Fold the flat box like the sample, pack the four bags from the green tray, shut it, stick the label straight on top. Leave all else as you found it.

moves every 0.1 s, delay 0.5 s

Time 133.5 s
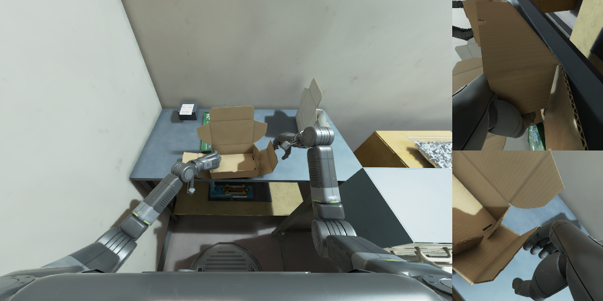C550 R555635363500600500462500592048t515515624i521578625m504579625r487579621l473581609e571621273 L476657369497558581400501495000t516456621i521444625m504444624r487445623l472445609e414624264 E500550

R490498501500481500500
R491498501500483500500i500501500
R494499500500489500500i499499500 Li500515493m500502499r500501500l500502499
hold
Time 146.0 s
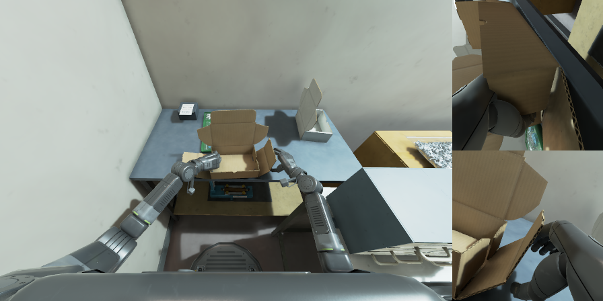C550 R549651361460578549494445583060t515509624i520585626m504585625r487585622l473587609e570630241 L476658369497560580400500496000t517456621i521443625m504444624r486445623l472445609e414624265 E500550

R484494505504482495500i500502501m500501500l500501500 Lr500501500l500499500
R484494505504481495500 Lt502481491i499516493m500503499r501505498
R485495504504482495500
R490497503502489497500 Lr500499500l500502500
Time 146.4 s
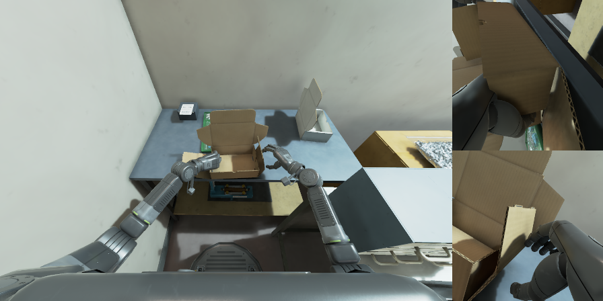C550 R541646362455578543472442576062t515509624i521585625m504585625r487586622l473588609e579626248 L476658369497560580400500496000t517455621i521443625m505444624r487445623l472445609e414624265 E500550

hold
R498499500 Lr500501500
Lr501505497l500499500
hold
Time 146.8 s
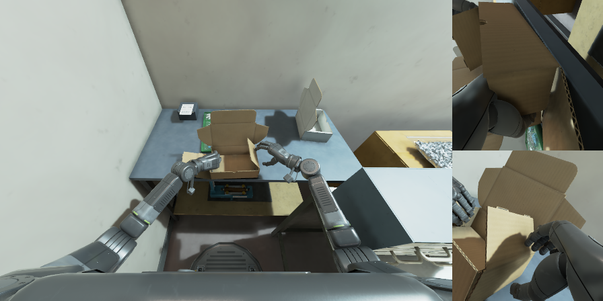C550 R535643364450579536449440562063t515508624i521587626m504586625r487586622l473589609e581623259 L476658368497560580400500496000t517456621i521443625m505444624r487445623l472444609e414624265 E500550

Lm500504498r500501499
R499500500i501500499 Ll500501499
R499501500 Lr500500501l500502499
hold
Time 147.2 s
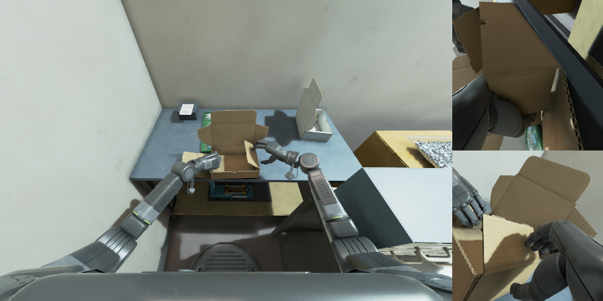C550 R533643364449579533445440558063t515508624i521587626m504586625r487586622l473589609e581623260 L476658368497560580400500496000t517456621i522443625m505444624r488445622l472444610e414624265 E500550

Ri501499500 Lt502480490r500502500l500499500
hold
Ri500498501
Lt502481490r500499500l500501500
R496499500501495498500t500499500r500501500
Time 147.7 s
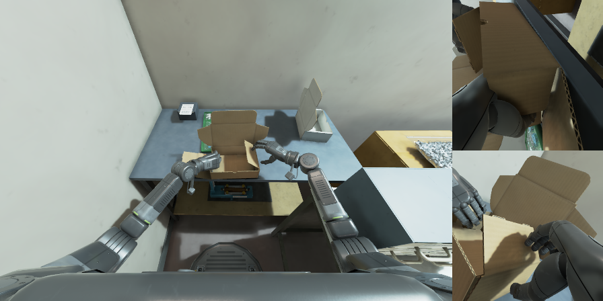C550 R533643364449579533445440558064t515508624i521587625m504586625r487586622l473589609e581623260 L476658368497560580400500496000t517456621i522443625m505444624r487444623l472445609e414624265 E500550

R493499501503488496500
R490498502504483495500m500501500 Lt502481491r501505497l500499500
R489497502504482495500
R490497502504481495500t500499500i500501500r500501500l500501500 Lr500502500l501501500
R492498502504481494500 Lr500500501
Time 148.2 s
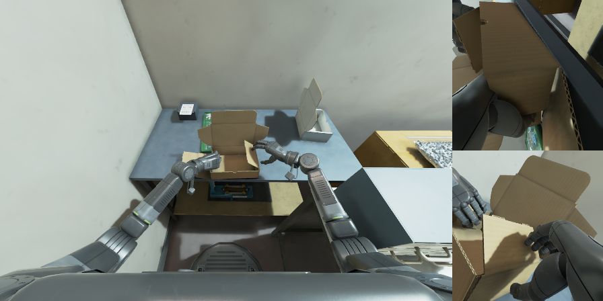C550 R533643364449579533444440558064t515508624i521587626m504586625r487586622l473589609e581623261 L476658368497560580400500496000t517456621i522443625m505444624r487444623l472444609e414624265 E500550

R494498501504481494500t500499500i500502500m500501500
R496499501504481494500 Ll499500500
R496500501504481494500t500499500r500501500
R496500501503482494500i500501500
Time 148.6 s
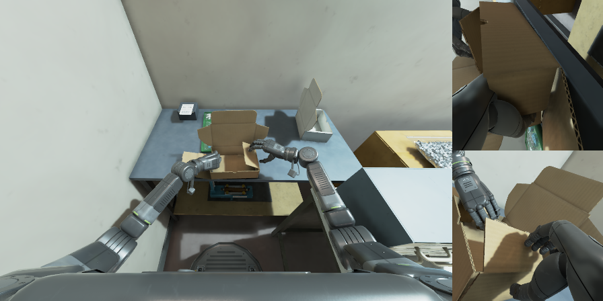C550 R530643364448581526429442539064t515507624i521586626m504587625r487587622l473589609e581619271 L476658368497560580400500496000t517456621i522443625m505444624r488445622l472443609e414624265 E500550

R495502500503486491500t500499500m500501500l500501500 Ll501502500
R493505500502492486500
R491510499501497482500t501500500i501499500m500499500l500499500 Lt502480490l501500500
R491513499501499480500t500501500i501498500m500499500r500499500l499500500
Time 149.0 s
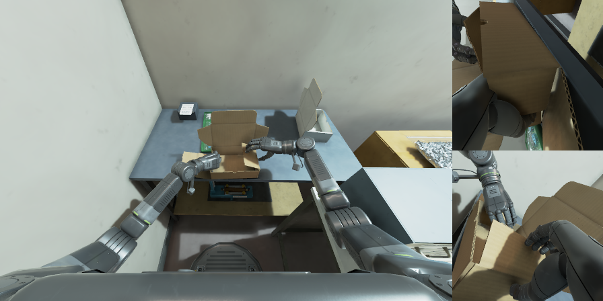C550 R528642364448584516417446514066t515506624i521588626m504588625r487588622l473590609e579612282 L476658368497560580400500496000t517456621i522443625m505444624r487444623l472444609e414624265 E500550

R493515499502500482500t500503500i500496500m500497500r500497500l500498500
R497514500502501486500t500506500i500497500m500498500
R499512500502501489500t501516499i500493500m500496500r500495500l500498499
R500511500503500492500t501525497i500489500m500494499l499500499 Lm500505498l499500500
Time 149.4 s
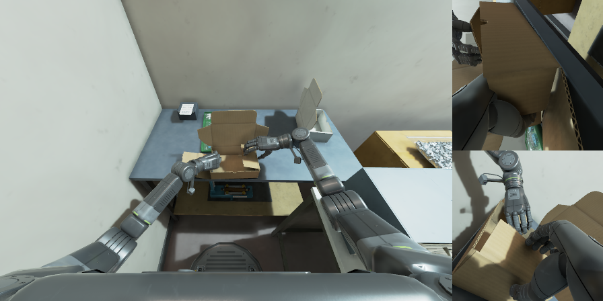C550 R526644364460591511409460498068t515506624i521589626m504588625r487589622l473590609e578608288 L476658368497560580400500496000t517456621i522443625m505444624r487444623l473445610e414624265 E500550

R501510499503500494500t501516499i500492500m500496500l499501499
R500511499503500496500t501517498i499488499m500494499r500496500l499499498 Lt502481490m500504498l500502499
R500510500503500497500t502516497i499487498m500493499r500492500l499496498 Lt503482491i498515494m500502499r500504498
R500508501504500499500t502517497i500487498m500492499r500492500l499494498 Lt503481491i498516493m500503498l500499500
